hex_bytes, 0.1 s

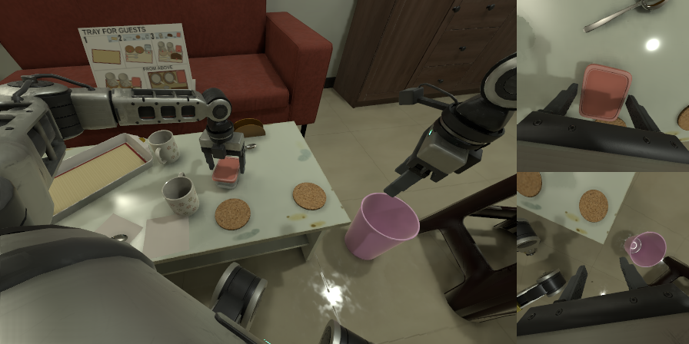R 274 299 250, -13 99 11, 66 0 75, 60. L -97 447 422, 1 100 0, 99 -1 -17, 87. Base. Head 28 48. Camera 499, 0 74 67, 100 0 0

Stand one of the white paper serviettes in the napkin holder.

8008008008008008007577FD7FA7A380080080034D800800800800800
